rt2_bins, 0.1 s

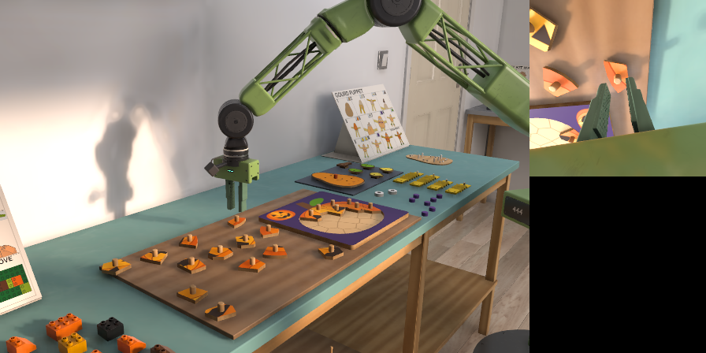R 963 -202 46, 0 0 -100, 66 -75 0, 25. Base. Camera 1265 1012 497, -29 -92 -28, -96 30 0

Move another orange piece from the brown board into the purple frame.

0 128 128 123 128 128 128 194 128 128 128
